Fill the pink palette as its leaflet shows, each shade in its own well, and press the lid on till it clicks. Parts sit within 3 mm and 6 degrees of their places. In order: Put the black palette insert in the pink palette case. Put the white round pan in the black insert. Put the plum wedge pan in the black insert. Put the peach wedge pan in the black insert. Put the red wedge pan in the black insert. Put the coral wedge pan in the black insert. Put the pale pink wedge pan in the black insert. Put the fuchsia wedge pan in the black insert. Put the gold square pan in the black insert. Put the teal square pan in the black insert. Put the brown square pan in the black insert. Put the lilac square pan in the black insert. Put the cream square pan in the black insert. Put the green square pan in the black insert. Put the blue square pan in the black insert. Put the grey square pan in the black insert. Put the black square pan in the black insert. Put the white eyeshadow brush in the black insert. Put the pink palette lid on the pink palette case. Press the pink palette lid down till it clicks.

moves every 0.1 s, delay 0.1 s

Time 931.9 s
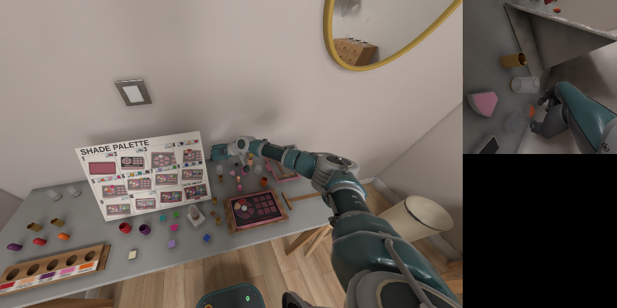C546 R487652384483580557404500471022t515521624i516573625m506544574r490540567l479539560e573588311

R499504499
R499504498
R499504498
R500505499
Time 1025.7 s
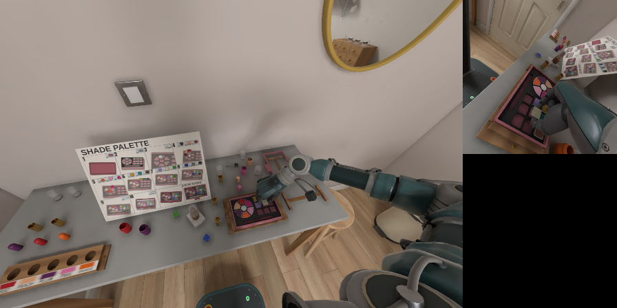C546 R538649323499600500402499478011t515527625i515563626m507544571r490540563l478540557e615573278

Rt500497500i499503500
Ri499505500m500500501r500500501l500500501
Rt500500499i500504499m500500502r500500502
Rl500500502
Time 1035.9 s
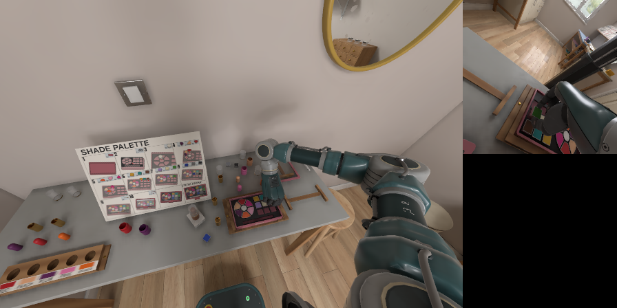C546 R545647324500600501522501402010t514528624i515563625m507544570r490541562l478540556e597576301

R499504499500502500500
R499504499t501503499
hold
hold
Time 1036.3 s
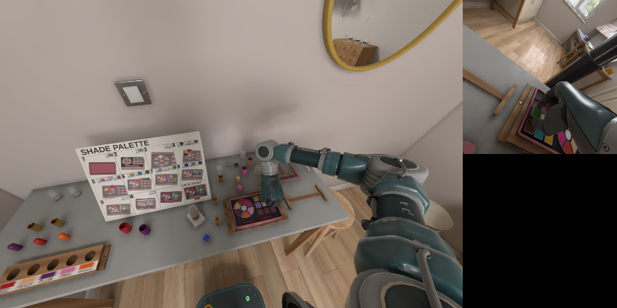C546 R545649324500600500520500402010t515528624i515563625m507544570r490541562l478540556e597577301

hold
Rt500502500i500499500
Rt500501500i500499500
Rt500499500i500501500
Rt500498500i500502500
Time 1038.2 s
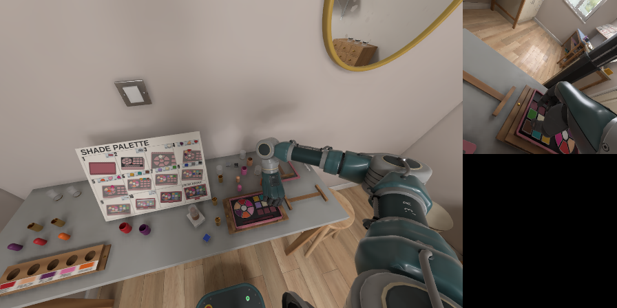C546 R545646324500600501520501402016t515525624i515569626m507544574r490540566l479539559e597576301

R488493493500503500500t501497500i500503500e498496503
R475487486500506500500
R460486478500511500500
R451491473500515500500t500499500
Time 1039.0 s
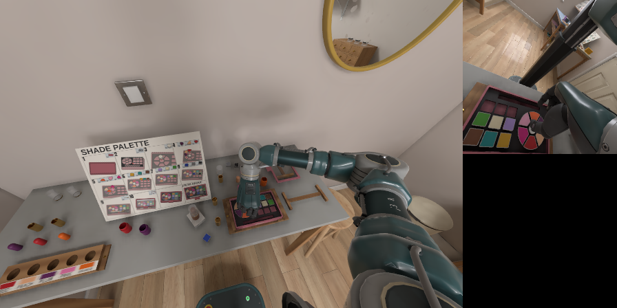C546 R519641311500600500491501400020t515522624i515572626m507544574r490540566l479539559e590579306

R439502468500523500500
R442505469500521501500
R450510473500517501500
R459515478500513501500e478516504
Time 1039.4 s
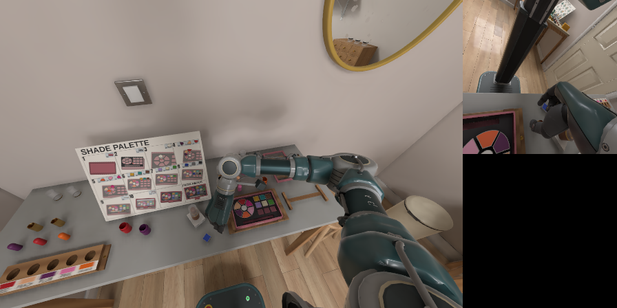C546 R492642297501600500457501410020t515522624i515572626m507544574r490540566l479539559e577587311

R472519485500509501500e483513502
R483520491500505501500
R493514495
hold
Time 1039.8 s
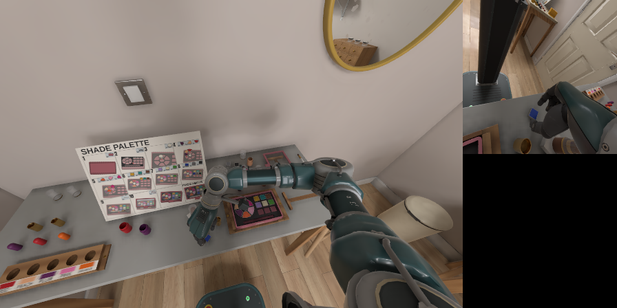C546 R482648292501600500447501415021t515522624i515572626m507544574r490540566l479539559e572590311

hold
hold
R499500500
R498502500
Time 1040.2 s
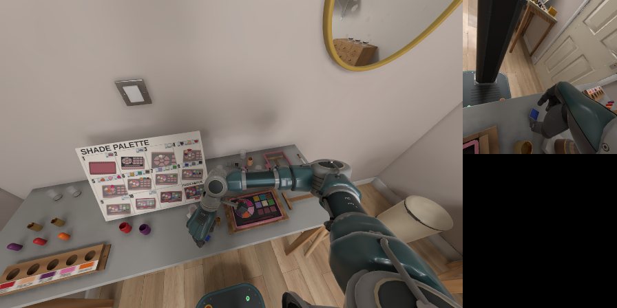C546 R482650291500600500447500415021t515522624i515572626m507544574r490540566l479539559e571591311

R497504500
R496505499
R497505499
R498505499
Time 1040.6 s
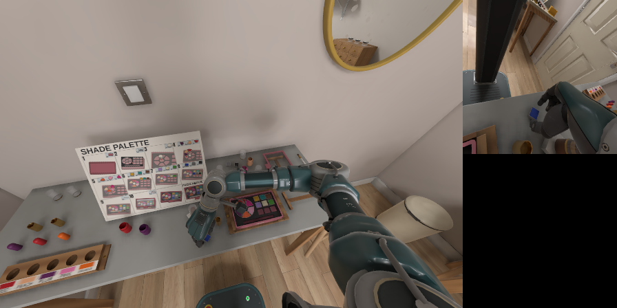C546 R481652292500600500447500415021t515522624i515572626m507544574r490540566l479539559e570592311

R499505500
R499505499
R500505499
R500505499
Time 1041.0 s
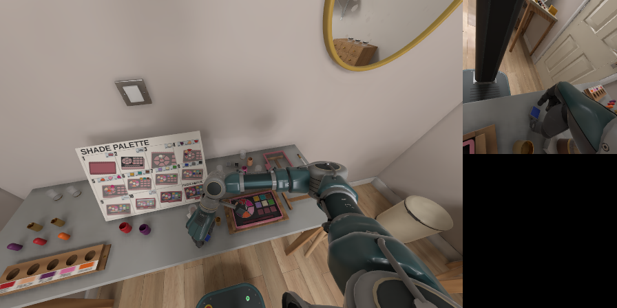C546 R480653292500600500447500415021t515522624i515572626m507544574r490540566l479539559e570593311

R500505499
R499505499
R499500499
hold
hold
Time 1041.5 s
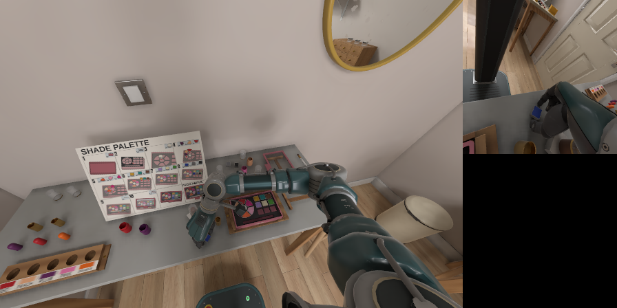C546 R480655292500600500447500415021t515522624i515571626m507544574r490540566l479539559e570594310

hold
Ri499500500
hold
Rt499501500i499498500
R500500499t500505500i500494500
Rt500505500
R500500499t500505500i501493500
Rt500504500i501493500
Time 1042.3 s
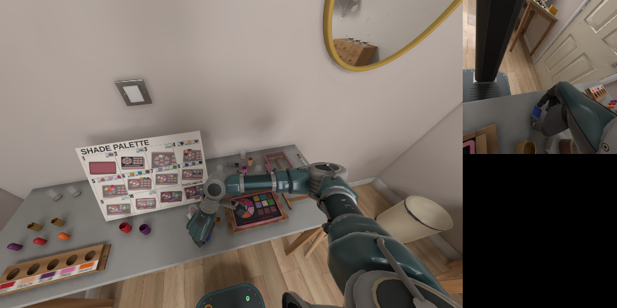C546 R481655292500600500447500415014t515526624i515567626m507544574r490540566l479539559e570594310

Rt500504500i501493500
Rt500504500i501493500
Rt500502499i500495498
Rm500500498r500501498l500500499
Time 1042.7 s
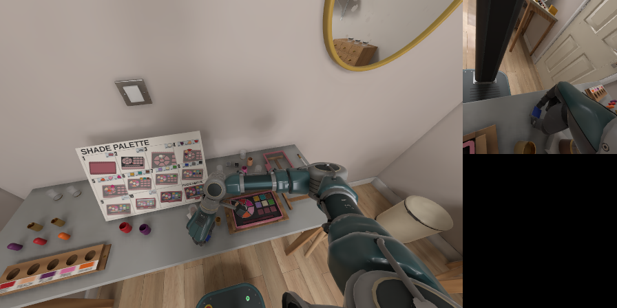C546 R481654292500600500447500415010t515528625i515563627m507544574r490540566l479539559e570594310

Ri500497498l500500498
Rm500500497r500500498
hold
R502490499500501500500
R506478501500502500500
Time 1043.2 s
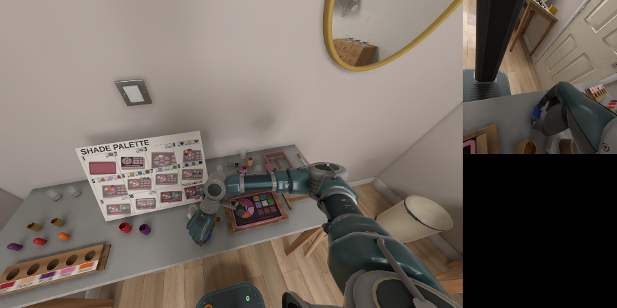C546 R481655292500600500447500415011t515527624i515562625m507544571r490540564l479539558e570594310

R517472507500507501500r500501499l500501499
R530474512500512501500
R542480518500517500500
R548486521500521500500
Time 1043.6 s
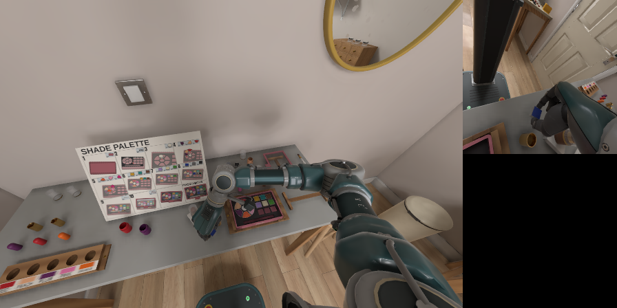C546 R488645294499600500440500420011t515527624i515562625m507544571r490541563l478540557e580588308

R551493522500525500500e557476464
R553497523500527500500
R552501523500526499500
R549502521500524500500
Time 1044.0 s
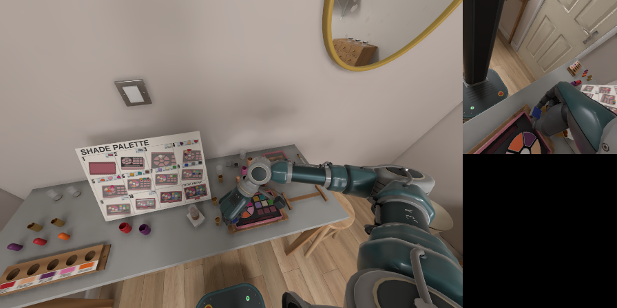C546 R508642304499600501417500445011t515527624i515562625m507544571r490541563l478540557e602579294

R543504519500520500500
R538506517500516500500
R529509513500511499500
R520511509500507499500
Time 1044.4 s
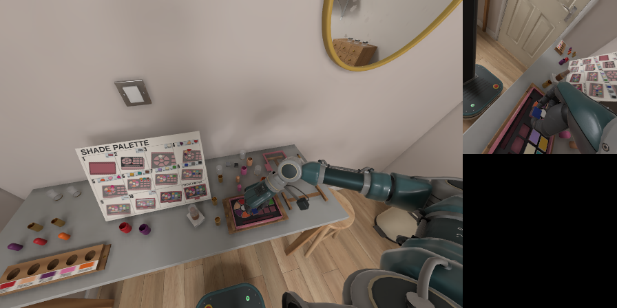C546 R527643312499600500404500471011t515527624i515562625m507544571r490541563l478540557e614572280

R511509504500504500500
hold
hold
hold
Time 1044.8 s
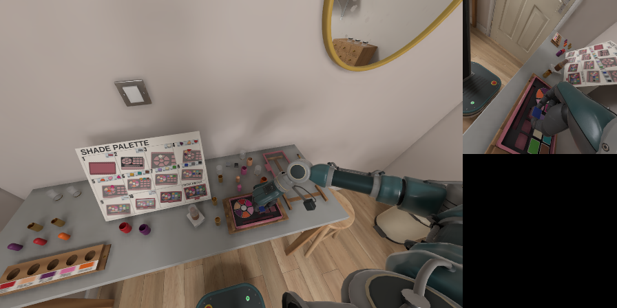C546 R533647314499600500402500478011t515527624i515562625m507544571r490541563l478540557e616570277

R499500499
R499502499
R498504499
R497505499500499500500
R498505500
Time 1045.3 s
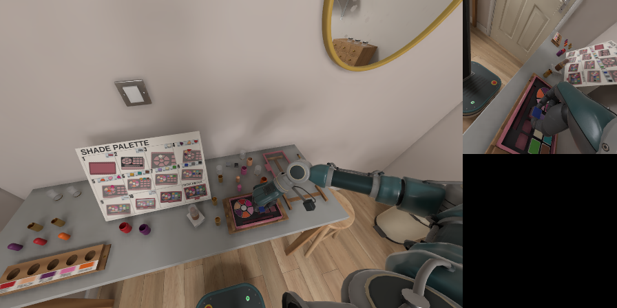C546 R533648314500600500402500478011t515527624i515562625m507544571r490541563l478540557e616571277

R499504500
R499504499
R499504499
hold
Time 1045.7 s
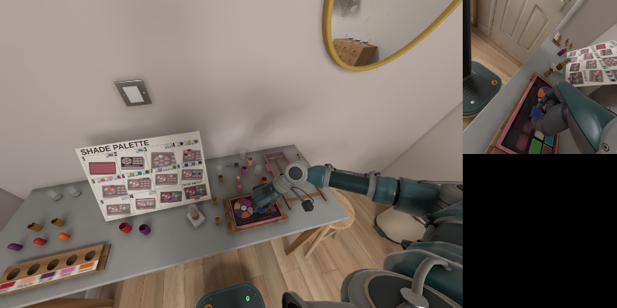C546 R532650315500600500403500477011t515527624i515562625m507544571r490541563l478540557e616572278

hold
hold
R499500498
R500500498
hold
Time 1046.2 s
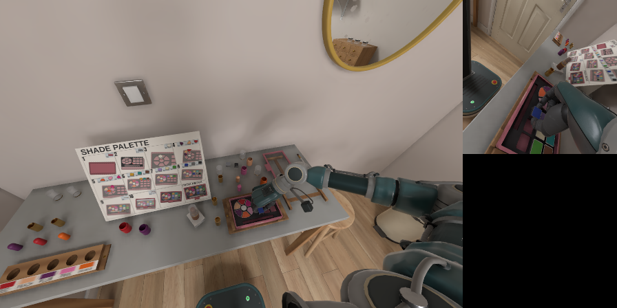C546 R532650315500600500403500477011t515527624i515562625m507544571r490541563l478540557e615572278

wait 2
Rt500502500i500499500
Rt500499500i500499500
Ri500501500
Rt500498500i500502500
Rt500498500i500503500
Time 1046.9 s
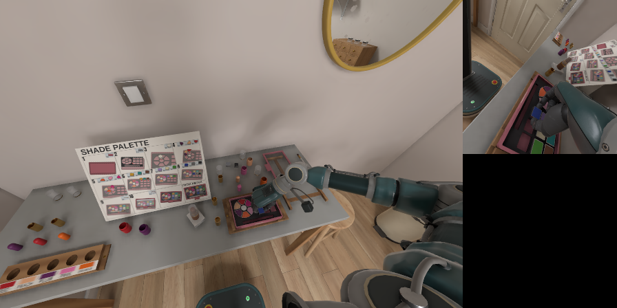C546 R532650315500600500403500477012t515526624i515562625m507544571r490541563l478540557e616572278

Rt500497500i500503500
Rt500499500
Rt500501500i499503500m500500501r500500501
R499498499m500500502r500500502l500500501
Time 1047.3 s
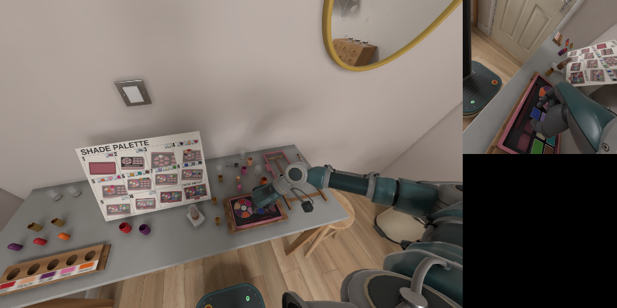C546 R532650315500600500403500477016t515524624i515565625m507544571r490541563l478540557e616572278

R499496499i500502500l500500502
R499493499m499500502r500500502l500499502
R499491499i500501500l500500501
R499493499r500499501l501500501
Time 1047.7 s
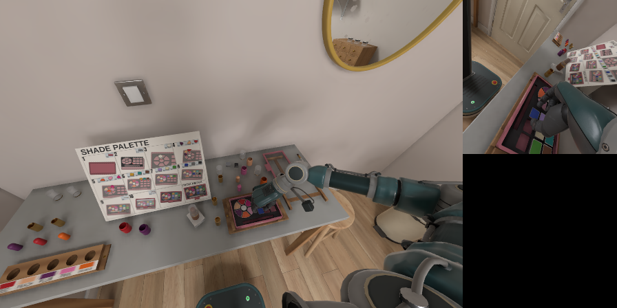C546 R532649314500600500403500477015t515525624i515568625m506544573r490541565l478539558e616572278

R499496499m500500501l501500501
hold
hold
hold
R495493507500505500500t500497500i500503500
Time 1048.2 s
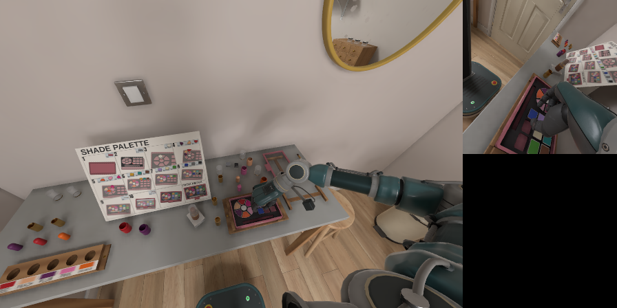C546 R532647315500600500403500477016t515525624i515568625m506544574r490540566l479539559e616571277

R491488516500511501500
R485487527500517502500
R482491534499522503500e493503512
R479494541499528503500e490504516
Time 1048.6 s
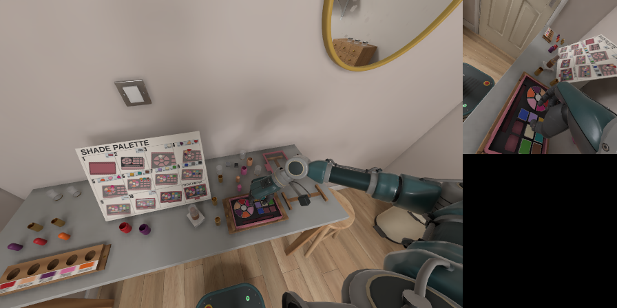C546 R529644321498600500400498491020t515523624i515571625m506544574r490540566l479539559e615572279

R478496543498533504500
R477497543498536504500
R478498542497537505500
R478499541496537505500
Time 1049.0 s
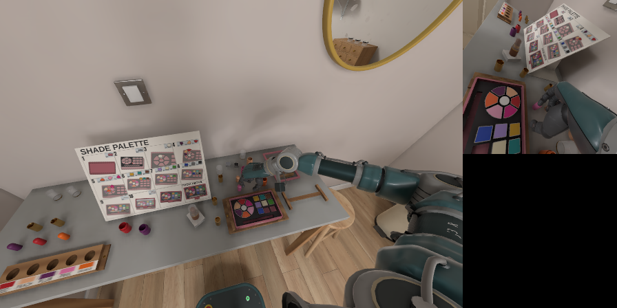C546 R521642338494600499406494534020t515522624i515571625m506544574r490540566l479539559e610574286

R478499541496538504500
R478500542495538504500
R478501543495537504500
R479504542495534503500
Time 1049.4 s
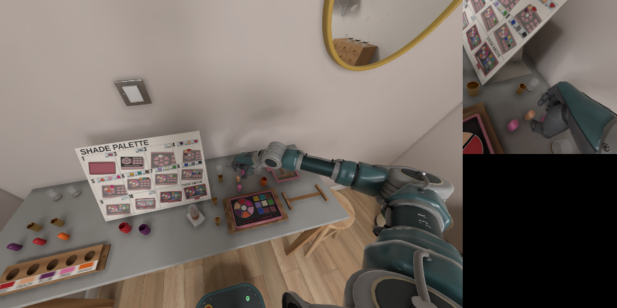C546 R512642356487599498436493577020t515522624i515571625m506544574r490540566l479539559e602580294

R479505540495531502500
R481508536496526502500
R484511530497520501500e467512517
R489515521498514501500
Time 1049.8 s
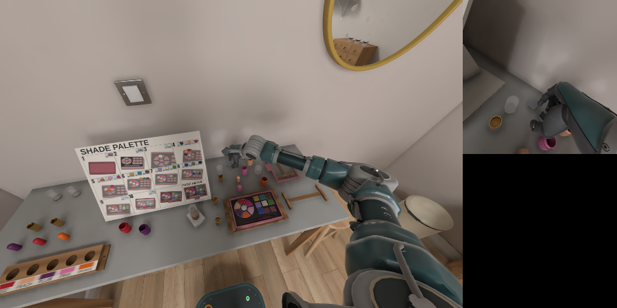C546 R504644372481598497475498597020t515522624i515571625m506544574r490540566l479539559e588589303

R493516513499509500500
R497511505499505500500
hold
R500500499
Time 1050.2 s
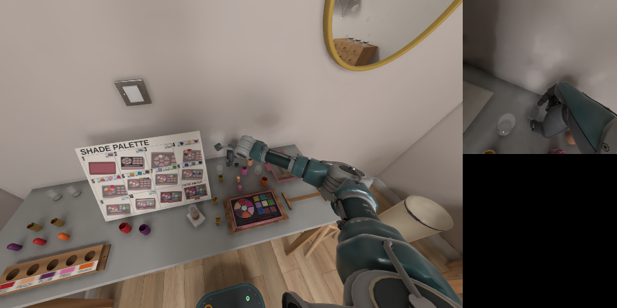C546 R500650379480598497489501599020t515522624i515571625m506544574r490540566l479539559e580592306

hold
hold
hold
R499485498
